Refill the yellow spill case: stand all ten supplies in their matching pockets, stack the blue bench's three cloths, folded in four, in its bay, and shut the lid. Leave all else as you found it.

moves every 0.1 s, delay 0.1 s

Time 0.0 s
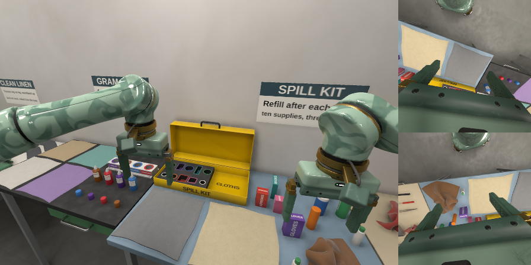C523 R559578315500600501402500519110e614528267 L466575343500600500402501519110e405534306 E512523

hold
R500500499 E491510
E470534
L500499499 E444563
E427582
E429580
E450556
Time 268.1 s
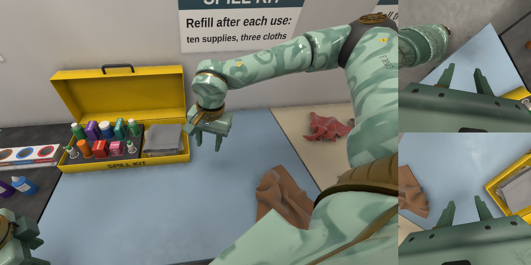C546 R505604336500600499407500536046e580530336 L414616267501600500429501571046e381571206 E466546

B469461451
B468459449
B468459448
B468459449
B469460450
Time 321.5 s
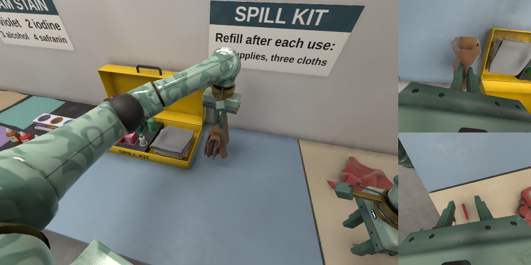C543 R587614283500600500526500597046e628537227 L514604367500600500406500535010e453561329 E526543

L479512508500492500500
L478509507500494500500
L478507506500495500500
L478506506500496500500
L478505505
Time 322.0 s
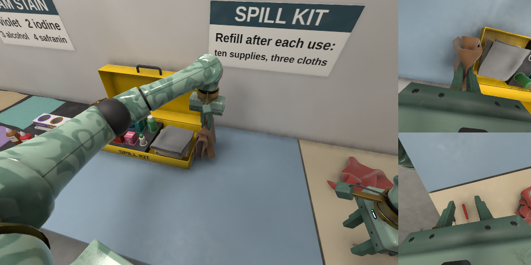C543 R587614283500600500526500597046e629537227 L503609371500600500403500526010e445564329 E526543

L478505505500499499500
L478506505499499498500
L479506505499499498500
L479507505499499497500
L480507505499499497500
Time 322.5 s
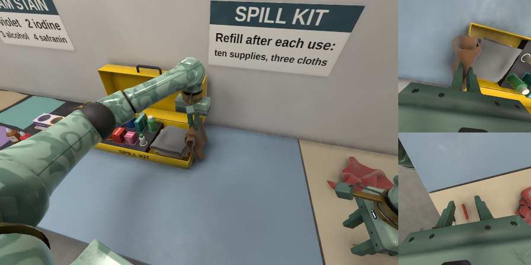C543 R587614283500600500526500597046e628537227 L491612374503600499403503525010e435566328 E526543

L480508505499499496500
L480508505499499495500
L480508505499500495500
L480508505499500495500
L481509504499500495500
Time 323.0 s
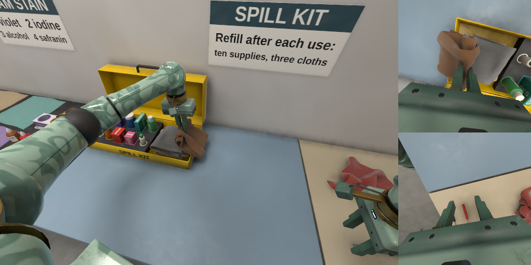C543 R587614283500600500526500597046e629537227 L481617377511599497404511524010e426569325 E526543

L481509505499500495500
L481510504498500495500
L480509505498500495500
L480508505499500495500e490506494
L480507505499500495500
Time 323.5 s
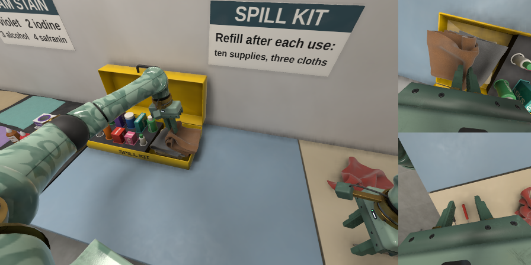C543 R587614283500600500526500597046e628537227 L470622379519598495405520524010e420571322 E526543

L481506504499500496500
L483505504499500497500
L486504503500499497500
L489503502500499497500
L494501501
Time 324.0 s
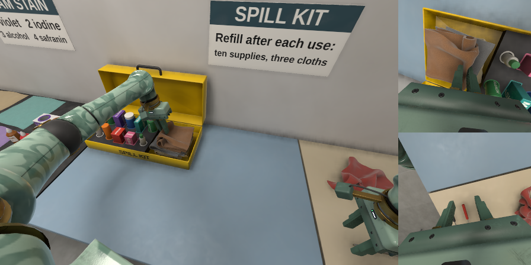C543 R587614283500600500526500597046e628538227 L462625381525597494406526523010e416572320 E526543

hold
hold
hold
L498501500
L496502500
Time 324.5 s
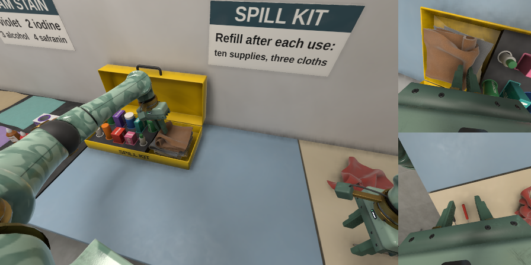C543 R587614283500600500526500597046e628538227 L461625381525597494406526523010e416572320 E526543

L497501500
hold
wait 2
L499499500500501500510
L499499500500501500518
L498499500
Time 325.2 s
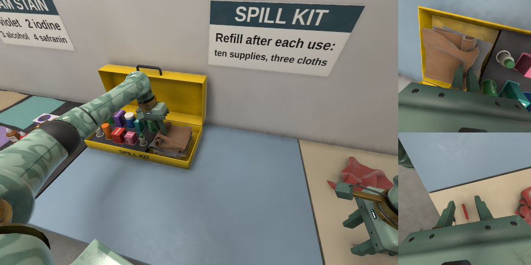C543 R587614283500600500526500597046e629538227 L460625382525597494406526524028e416572320 E526543

L497499500
L496498501
L496497501
L497497500
hold
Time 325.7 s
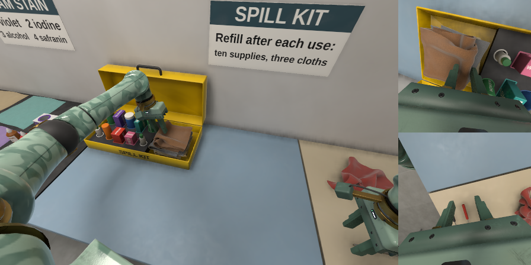C543 R587614283500600500526500597046e629537227 L459625382525597494406526524028e415572320 E526543

hold
hold
L496492501500500502500
L493485501501500503500
L492478500502502505500
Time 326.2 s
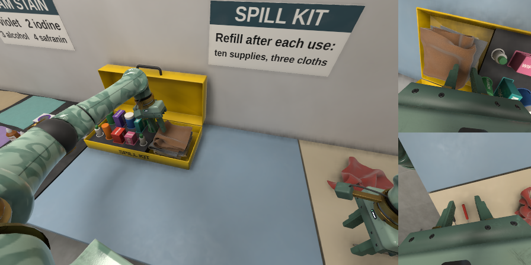C543 R587614283500600500526500597046e628537227 L457621382523597495406524524028e414570320 E526543

L492475499502504507503
L493473498504506507500
L495474497505508507500
L495477496505511506500
L496479496505513505504
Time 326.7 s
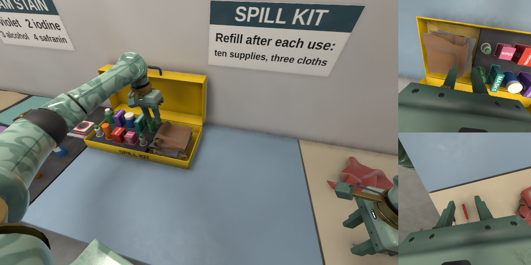C543 R587614283500600500526500597046e629538227 L454608382511599500408510537031e411564321 E526543

L496481496505513504500
L496483496505511503500
L497485496505509502500
L498488497504508502500
L499493498
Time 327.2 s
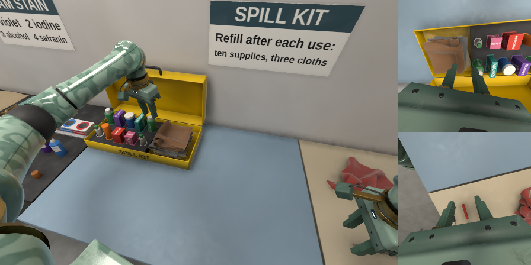C543 R587614283500600500526500597046e629538228 L453600380506600508416501555035e407561319 E526543

hold
hold
hold
L501501500500503501503
L502502500500507501506
L503503500499509501500
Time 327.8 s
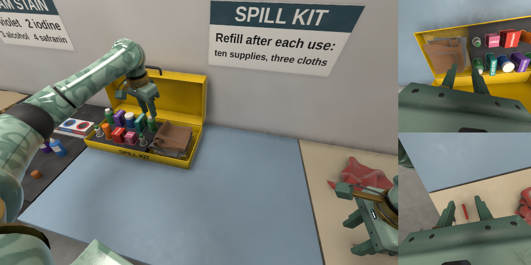C543 R587614283500600500526500597046e629538227 L453600380505600507420500560041e407561320 E526543

L504503500499510501504
L505504500500512501500
L505505499500514501505
L506506499499516502500
L506506500499517502504
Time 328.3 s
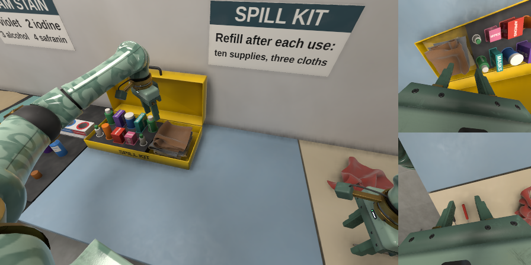C543 R587614283500600500526500597046e629538227 L455602380505600505434500575050e410563321 E526543

L506505500499516502500
L506505500500515502505
L506505499500516501500
L505506499499516501504e509508501
L506506500499516502500
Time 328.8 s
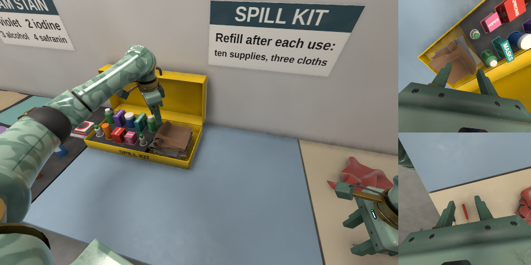C543 R587614283500600500526500597046e628537227 L458605380503600502459499591063e414566322 E526543

L506506500499515502504
L506505500500515502500
L505505500500516502504
L505506500499516501500
L504508500499515501500
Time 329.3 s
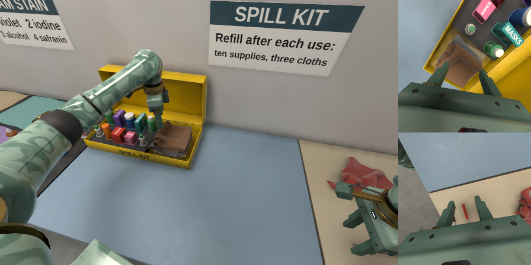C543 R587614283500600500526500597046e629538228 L461609380501600500487500599071e419568323 E526543

L503510500500515501500
L502511500501514500503
L501510501501513500500
L501509500500511500500
L502508500500509500500
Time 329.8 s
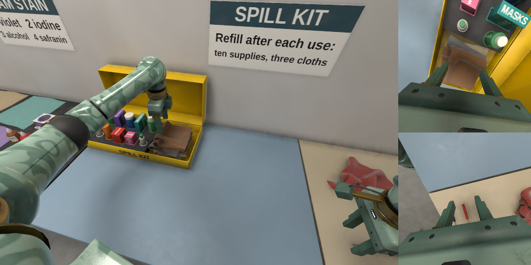C543 R587614283500600500526500597046e629538228 L463614380500600500513500599074e421571322 E526543

L501508500500508500500
L499508500500506500500
L498509501500504500500
L497511501
L496513501
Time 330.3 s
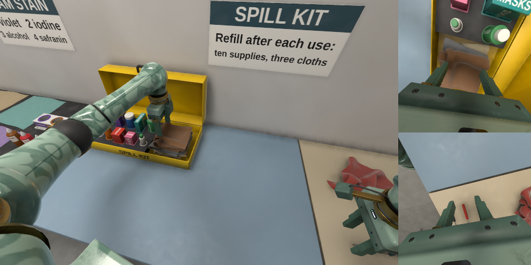C543 R587614283500600500526500597046e629538227 L463619381500600500524500597074e422574321 E526543

L495514501
L495513501
L496511501
L497510500
L498507500
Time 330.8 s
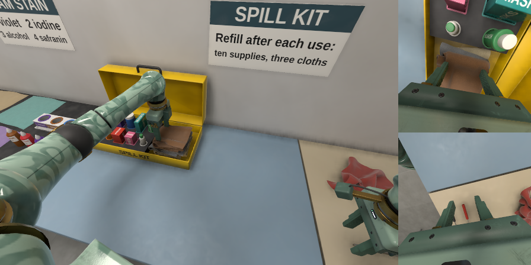C543 R587614283500600500526500597046e629538227 L460626381500600500524500597074e422576320 E526543

hold
hold
hold
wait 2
L499491500
L498482500500501500497
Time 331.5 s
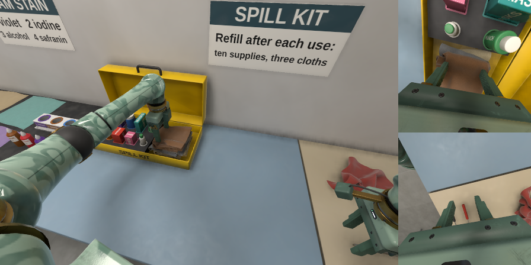C543 R587614283500600500526500597046e628538228 L460627381500600500524500597074e422576320 E526543

L497473500501501500500
L496467501502500500490
L493461505504500499492
L490458508506500498492
L488457511509500497500e488487501
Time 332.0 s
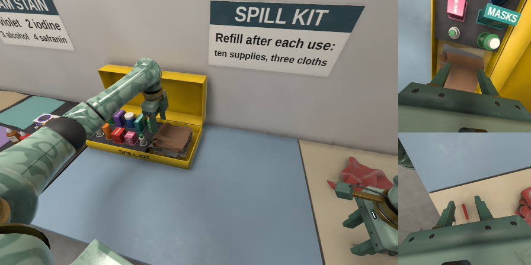C543 R587614283500600500526500597046e628538227 L458610383501600504525496597063e417569322 E526543

L487456514510500497483
L486457514511500497500
L486457514512500497491
L486456515512500497500
L487457517512500497495
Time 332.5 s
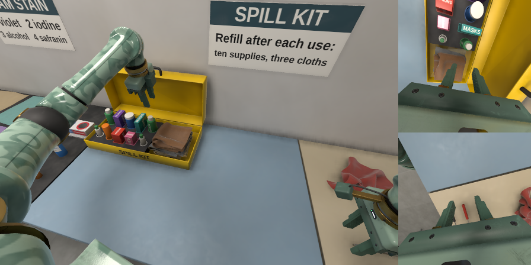C543 R587614283500600500526500597046e629538227 L450588391506597524524475594037e411562321 E526543

L490459522512500497500
L493461526513500496496
L497468529512500497500
L499477530511500497500
L502487529508500498500
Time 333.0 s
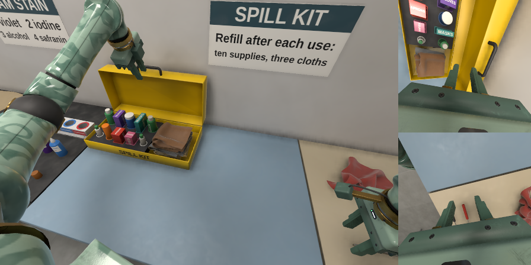C543 R588614283500600500526500597046e629538228 L446568404511589544522455586028e414557325 E526543

L503496527506500499500
L504502523504499499500
L504504518503499499500
L503504510502500500500
L501502504
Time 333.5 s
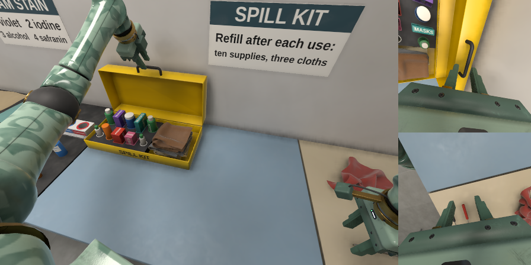C543 R587614283500600500526500597046e628538227 L448567416513585551520448583028e421555327 E526543

hold
hold
L500504502
L501509505
L501512507
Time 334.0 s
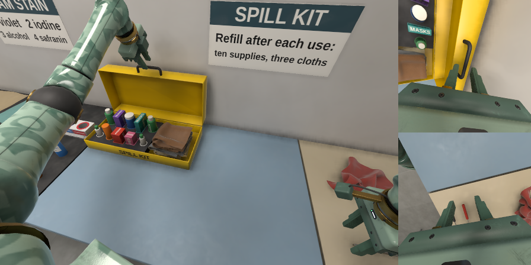C543 R587614283500600500526500597046e629538228 L448569417513585551521447582028e422555328 E526543

L501513508
L501512508
L501509506
L500504503
hold
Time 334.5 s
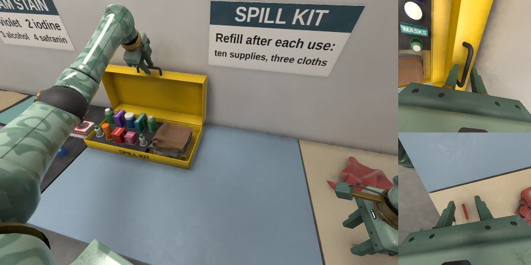C543 R587614283500600500526500597046e628538227 L448575421513585551521447583028e424556328 E526543

hold
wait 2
L499500500500500500497
L499500499500500500497
L500499499500500500497
hold
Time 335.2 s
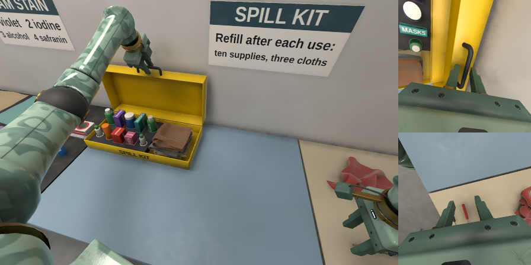C543 R587614283500600500526500597046e629538227 L448575421513585551521447582022e424556328 E526543

L500499500500500500497
hold
L500500499501500500497
hold
L500499500500500500497
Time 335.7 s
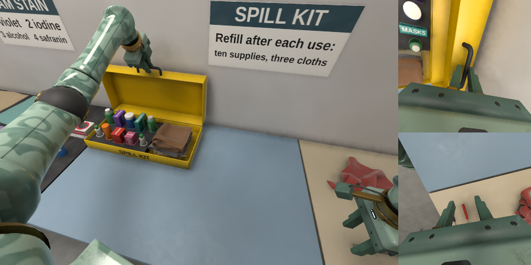C543 R587614283500600500526500597046e628538227 L448575421513585552521447582016e424556328 E526543

L500499500
L500499500500500500497
hold
L499500499500500500497
hold
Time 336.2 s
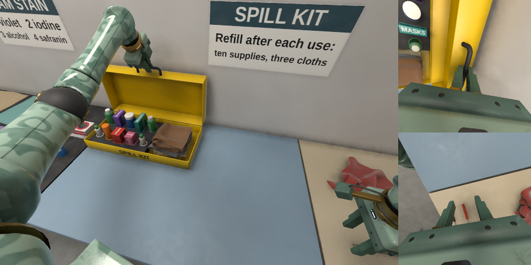C543 R587614283500600500526500597046e628538228 L448575421513585551521447582010e424556328 E526543

hold
hold
L498499493501500500500
L496499486502500499500
L495500480503500499500
L494501476504500499500
